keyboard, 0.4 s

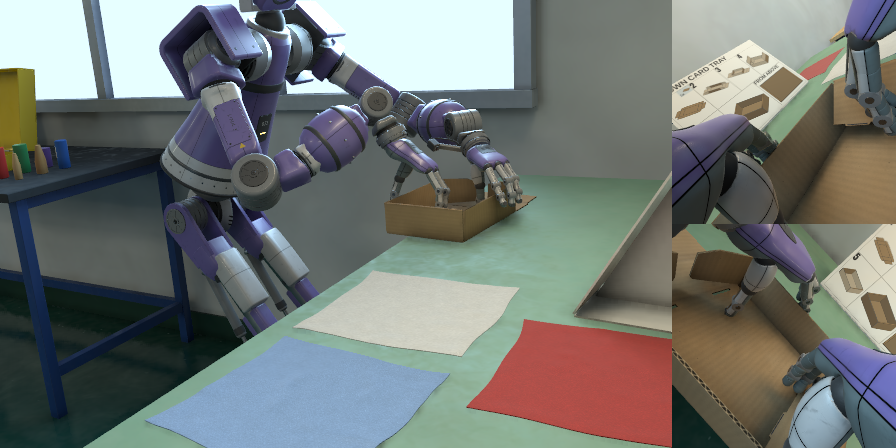R 139 380 1483, -14 99 -5, 90 10 -43, 88, tips 15 -5 124, 21 98 125, 4 99 125, -12 98 121. L 299 395 1492, 9 94 -33, -26 34 90, 96, tips 16 14 122, 21 -106 124, 4 -106 125, -13 -107 121. Base. Camera 1228, -2 27 96, 100 8 0

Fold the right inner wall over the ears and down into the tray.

R> f1 ring 0 1 0
